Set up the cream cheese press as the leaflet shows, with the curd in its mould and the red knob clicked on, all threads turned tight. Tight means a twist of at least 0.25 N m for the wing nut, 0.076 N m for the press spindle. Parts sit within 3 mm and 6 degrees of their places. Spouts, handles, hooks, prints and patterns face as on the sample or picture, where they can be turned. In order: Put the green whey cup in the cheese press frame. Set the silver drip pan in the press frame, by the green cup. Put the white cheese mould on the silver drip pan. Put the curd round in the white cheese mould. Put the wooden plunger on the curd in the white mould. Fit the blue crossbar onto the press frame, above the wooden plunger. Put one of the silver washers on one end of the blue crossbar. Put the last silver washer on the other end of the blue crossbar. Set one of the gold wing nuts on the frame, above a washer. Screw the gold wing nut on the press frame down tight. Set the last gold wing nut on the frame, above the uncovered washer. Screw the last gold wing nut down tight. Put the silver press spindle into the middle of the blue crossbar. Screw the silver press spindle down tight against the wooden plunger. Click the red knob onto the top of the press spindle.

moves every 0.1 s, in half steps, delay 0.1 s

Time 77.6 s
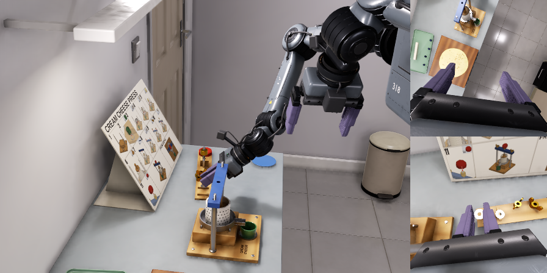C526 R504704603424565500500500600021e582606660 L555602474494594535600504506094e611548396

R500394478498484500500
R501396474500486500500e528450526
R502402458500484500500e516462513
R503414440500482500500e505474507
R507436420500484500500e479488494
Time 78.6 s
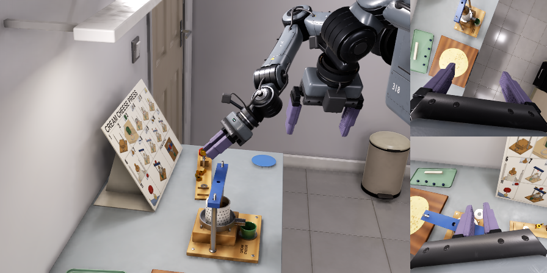C526 R506669567427565477470500595021e572598655 L555602474494594535600504506094e611548396

R508502390498486500500e433520435
R510502394498486500500
R508504402500488500500
R508510412500488500500
R504518444500492500500
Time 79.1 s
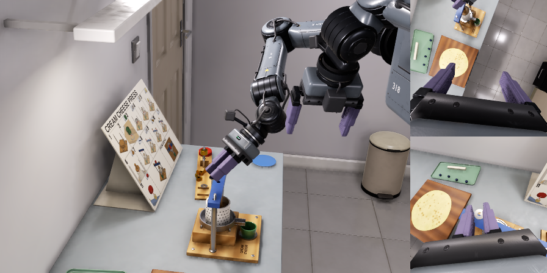C526 R508670538431565468459501591021e556604637 L555602474494594535600504506094e611548396

R502524476500496500500
R501518494
R500506500500498500500
hold
hold
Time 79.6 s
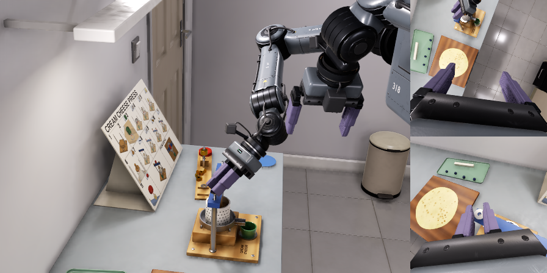C526 R509673533432565466455500589021e555605635 L555602474494594535600504506094e611548396

hold
R502502500
R502504500
R502508502502500500500
R500510502
R500510500
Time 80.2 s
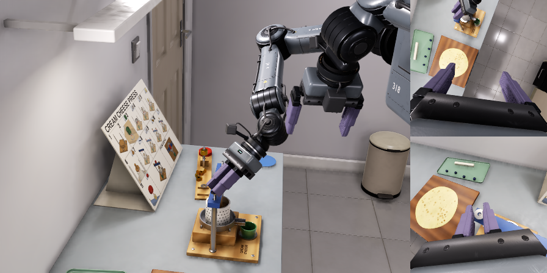C526 R509675533432565466455500589021e555606634 L555602474494594535600504506094e611548396

R500512498
R500514500
R500512500
R500506500
hold
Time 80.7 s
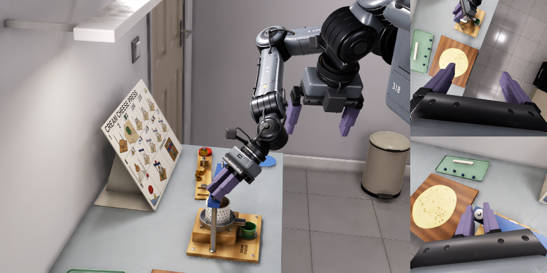C526 R509678533432565466455500589021e555607634 L555602474494594535600504506094e611548396

hold
R500502500500500500513
hold
R500500500
hold
hold
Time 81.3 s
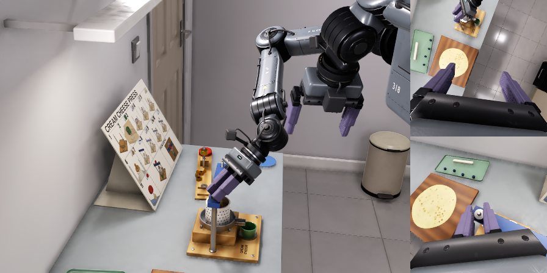C526 R509678533432565466455500589034e555607634 L555602474494594535600504506094e611548396

hold
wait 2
R504488503
R505472507
R505460527500504500500
R503456551500506498500e521470543
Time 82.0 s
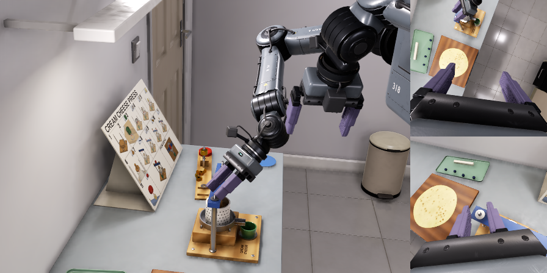C526 R510674534432565466456500590034e556605637 L555602474494594535600504506094e611548396

R500466577500506498500e536462560
R495476593500508500500
R496486599500510500500
R493488601500510498497
R493492602500508498497
